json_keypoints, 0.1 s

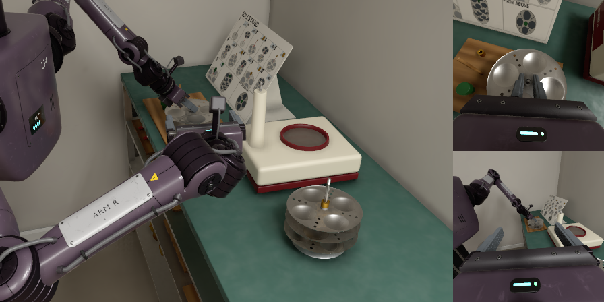R 472 -49 368, -26 96 -9, 96 27 2, 110. L 369 563 82, 56 42 -71, 60 -80 0, 17. Base. Camera 575 -922 837, -5 85 -52, 100 8 4
{"right": {"points": [503.1, -164.0, 378.5, 409.0, -65.9, 366.3, 534.3, -31.4, 369.4]}, "left": {"points": [300.9, 512.7, 166.8, 379.9, 548.4, 81.8, 357.5, 578.4, 81.7]}, "base": [0.0, 0.0, 0.000]}

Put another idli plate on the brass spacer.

{"right": {"points": [503.1, -164.0, 378.2, 409.0, -65.9, 366.1, 534.3, -31.5, 369.4]}, "left": {"points": [300.8, 512.7, 171.3, 374.7, 555.1, 86.1, 362.7, 571.1, 86.1]}, "base": [0.0, -0.1, 0.000]}
